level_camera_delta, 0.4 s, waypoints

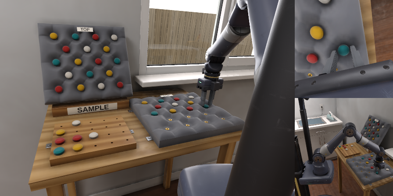R 299 327 794, -1 100 1, 93 0 37, 34. Base. Camera 359, 2 37 93, 100 -5 0

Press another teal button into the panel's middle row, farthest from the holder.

R500496499499500500466 B500500500
